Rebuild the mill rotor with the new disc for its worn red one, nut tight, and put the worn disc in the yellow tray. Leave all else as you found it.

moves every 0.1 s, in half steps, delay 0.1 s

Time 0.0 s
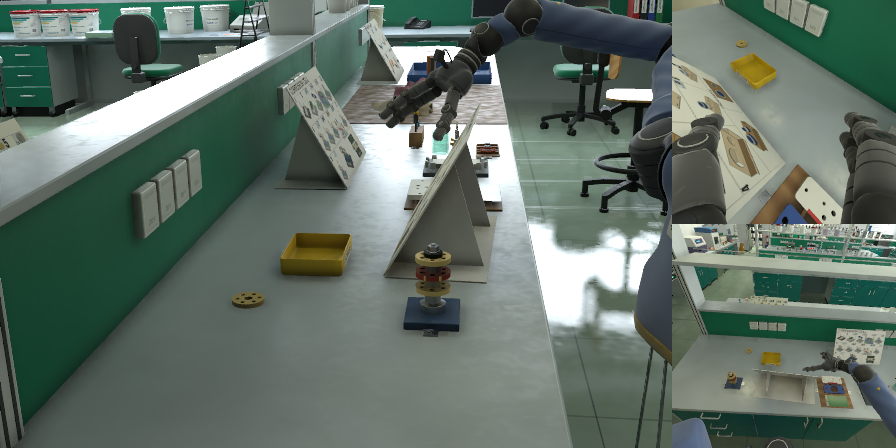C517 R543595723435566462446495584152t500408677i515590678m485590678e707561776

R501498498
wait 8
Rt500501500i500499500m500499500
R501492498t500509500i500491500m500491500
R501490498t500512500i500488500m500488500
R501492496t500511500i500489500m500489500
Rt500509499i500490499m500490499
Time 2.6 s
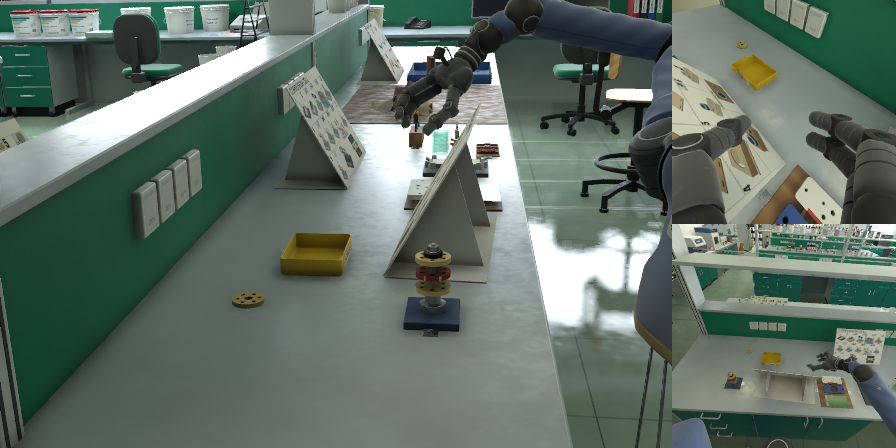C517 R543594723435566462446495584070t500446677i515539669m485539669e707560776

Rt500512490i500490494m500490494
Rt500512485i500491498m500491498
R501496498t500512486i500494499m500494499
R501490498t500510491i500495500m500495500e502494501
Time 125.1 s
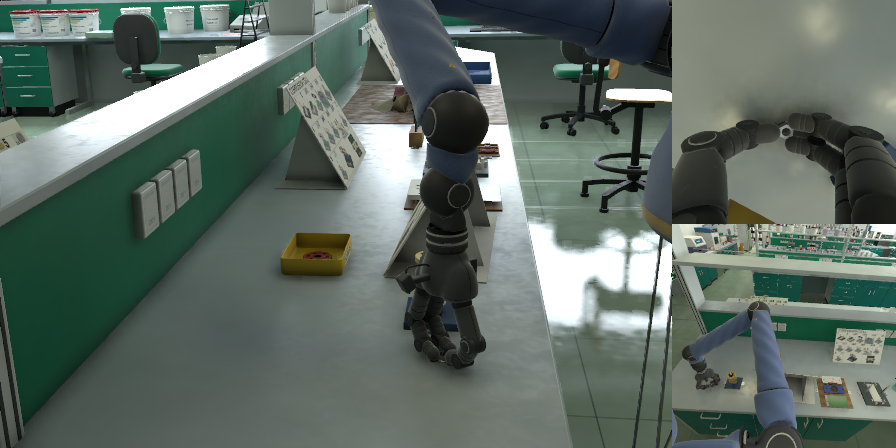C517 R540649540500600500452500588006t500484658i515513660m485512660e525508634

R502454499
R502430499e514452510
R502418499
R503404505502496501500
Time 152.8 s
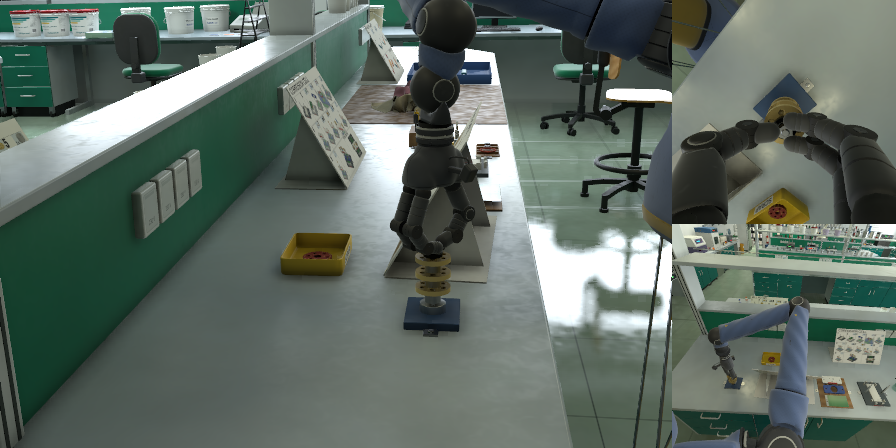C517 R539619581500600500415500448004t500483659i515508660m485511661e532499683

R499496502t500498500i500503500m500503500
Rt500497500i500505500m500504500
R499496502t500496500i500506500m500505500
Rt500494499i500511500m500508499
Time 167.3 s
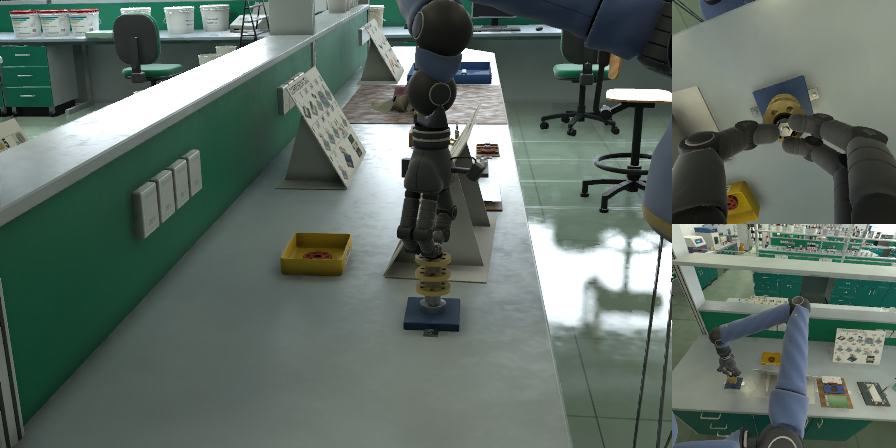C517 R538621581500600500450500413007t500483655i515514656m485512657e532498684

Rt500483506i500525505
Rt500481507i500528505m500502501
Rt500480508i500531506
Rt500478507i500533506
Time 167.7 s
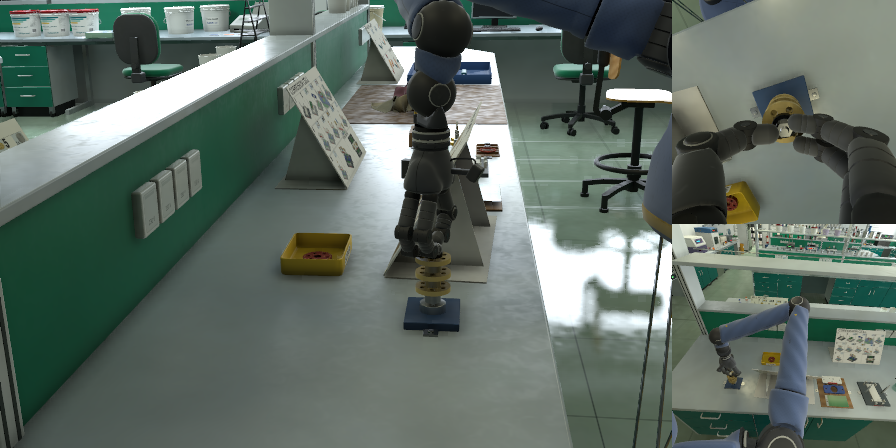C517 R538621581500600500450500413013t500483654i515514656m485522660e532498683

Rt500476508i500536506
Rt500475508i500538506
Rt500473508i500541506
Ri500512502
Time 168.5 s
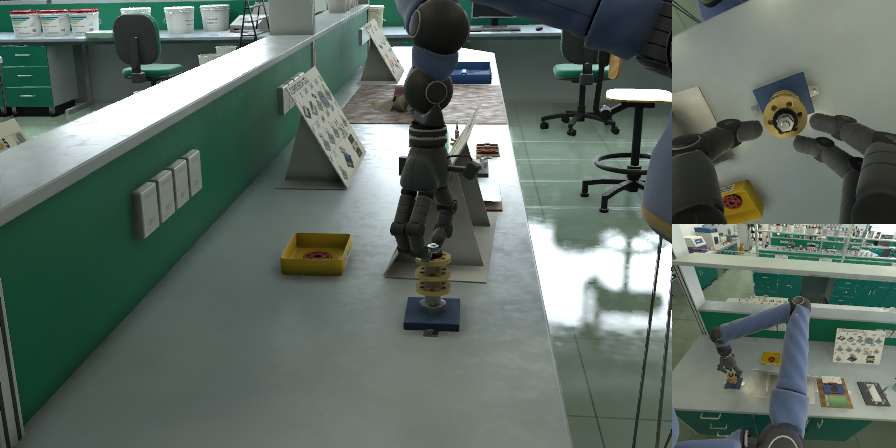C517 R537620582500600500447500415039t500467661i515535662m485522660e532498684

Ri500493499
hold
Rt500502499
Rt500499499i500502500m500502500
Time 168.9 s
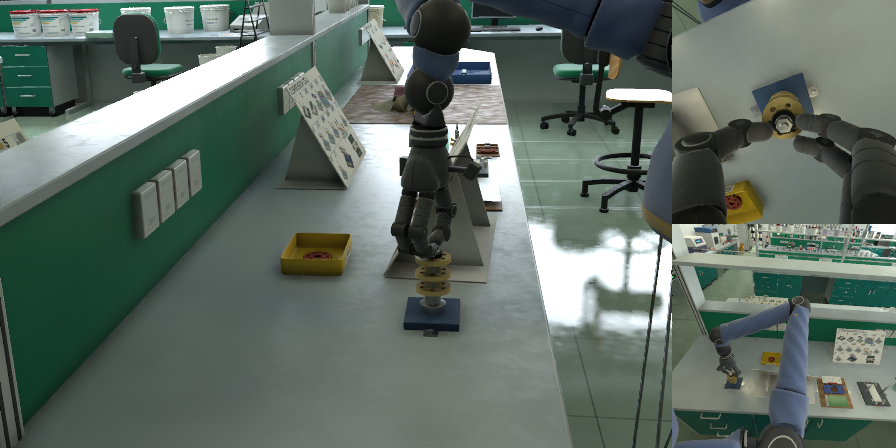C517 R537620582500600500447500415024t500476659i515523660m485522660e532498684

R503482497t500489499i500511500m500511500e506488502
R503458497t500482505i500519510m500519510e512472508
R508436500499494504500t500480514i500517515m500517515e527440514
R513422506498486506500t500487515e542414519
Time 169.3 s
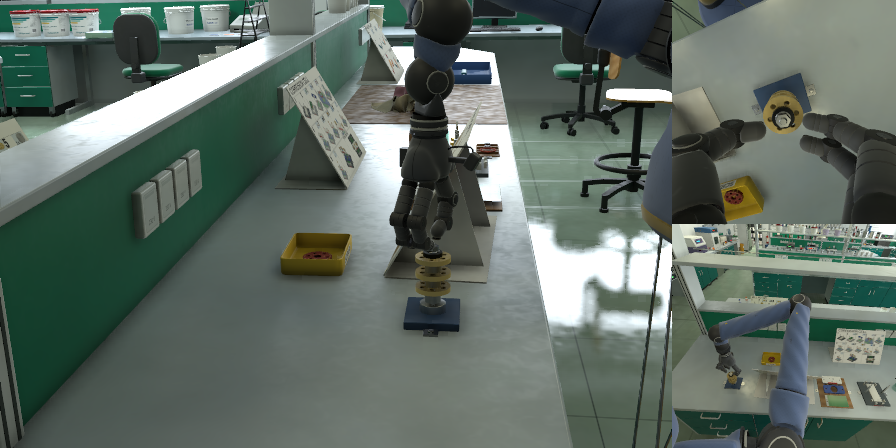C517 R537615581500600500448499415049t500464661i515535665m485535665e534495684

R528418512495482511500i500505507m500505507e549420533
R548424522494480515500i500504503m500504503e547442552
R560436530494480515500t500499502i500503502m500503502e546458557
R563446533495480515500t500500499
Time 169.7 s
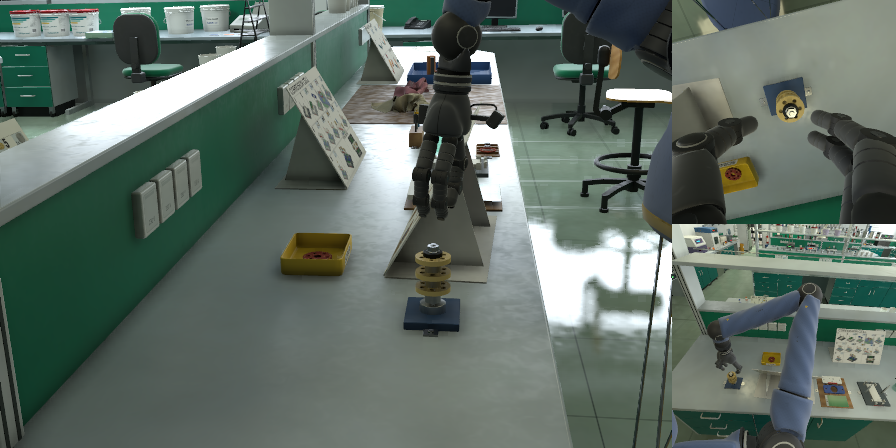C517 R544598585490599495460491409068t500454676i515545676m485544676e544478690

R556458529496484513500t500499500
R544470521497488510500
R526484510499492504500
R510494501
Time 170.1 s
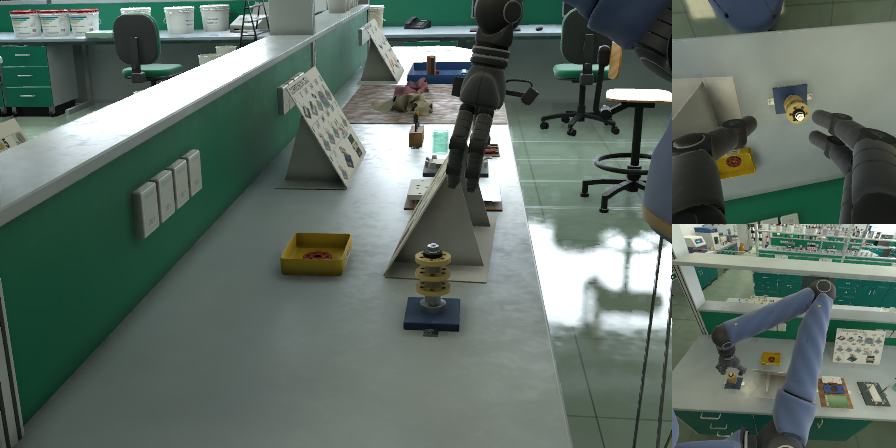C517 R554590591482598490472485405070t500453675i515546677m485546676e552471699

R502498499
hold
hold
hold
hold
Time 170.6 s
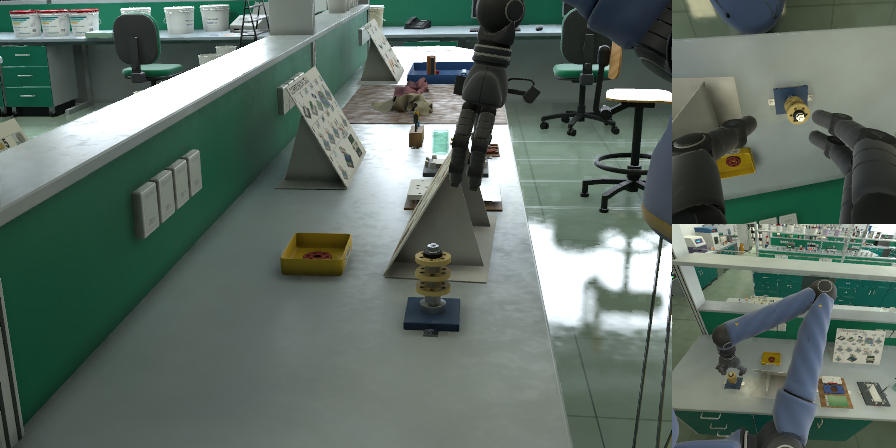C517 R555590591482598490472486405071t500453675i515546677m485546676e552471700

R502498499
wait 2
R502496499
hold
R502498499
hold
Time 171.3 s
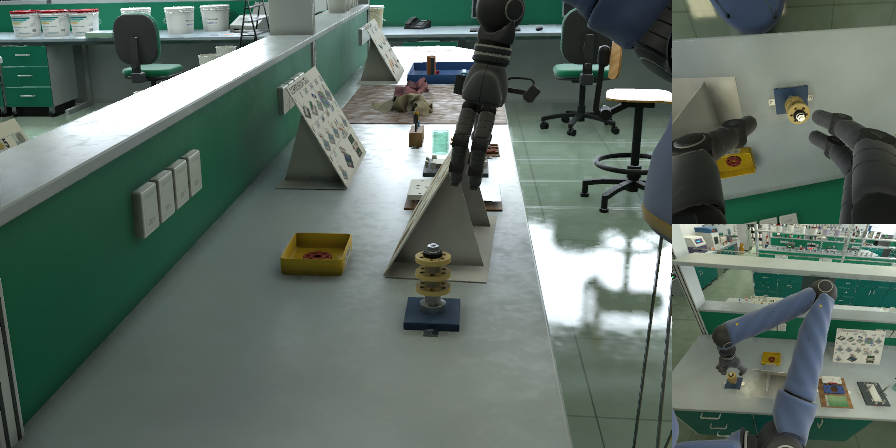C517 R555590592482598490472486405071t500453675i515546677m485546676e553471700

hold
hold
hold
hold
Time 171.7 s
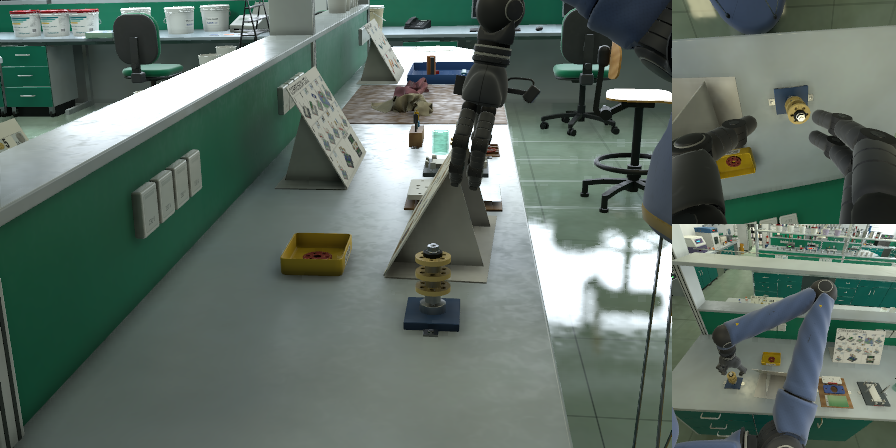C517 R555590592482598490472486405071t500453675i515546677m485546676e552471701

hold
hold
hold
hold
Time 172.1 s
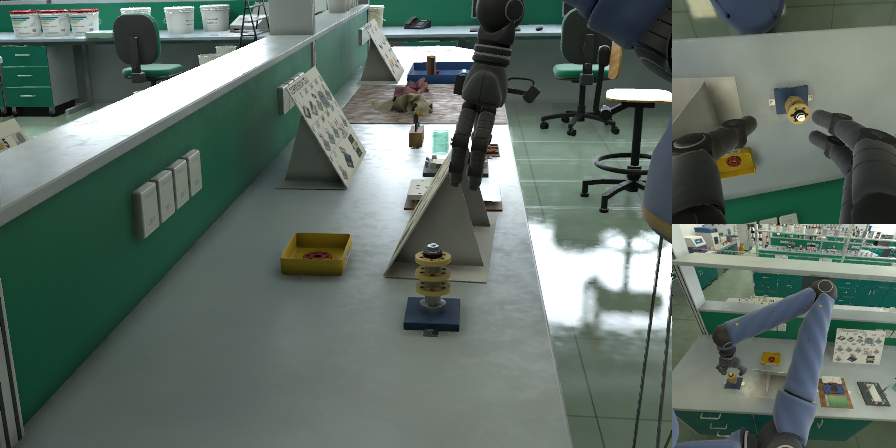C517 R555590592482598490472486405071t500453675i515546677m485546676e552471701

done
